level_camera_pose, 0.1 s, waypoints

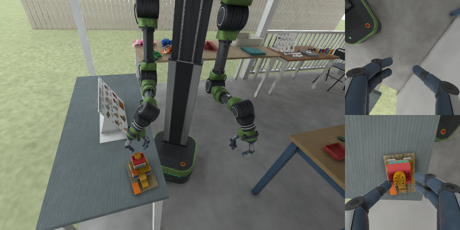R -125 702 547, 3 100 0, 90 -2 43, 42, tips 0 -29 145, 12 30 147, -12 30 147. L 397 659 533, 0 100 0, 66 0 -75, 38, tips 0 28 146, 12 -27 146, -12 -27 147. Base. Camera 879, 5 65 76, 100 -8 0
R469676387503600500590498543042t500500500i500500500m500500500 L599665383500600500566500425038t500500500i500500500m500500500 B500500500

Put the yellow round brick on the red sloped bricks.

R468665400502600501590498543059t500490501i500508500m500508500 L599665383500600500566500425036t500499499i500501500m500501500 B501500500
